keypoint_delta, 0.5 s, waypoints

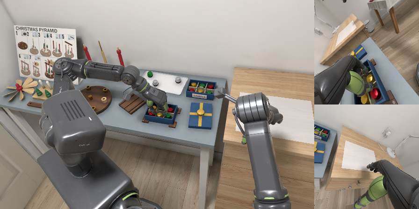R 238 620 454, 0 100 0, 72 0 70, 96, tips 15 -12 123, 21 106 124, 4 106 125, -13 107 122, -28 104 102. L -79 802 710, 3 100 -1, -95 3 31, 18, tips 15 -23 124, 15 -68 125, 6 -44 69, -10 -41 62, -21 -39 56. Base. Camera 848, -8 72 69, 99 11 0

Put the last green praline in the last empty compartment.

R499500500501500500501499500 L501492501496500501504500498t500502500i500496500m500501504r500500503l500500503 B501499500
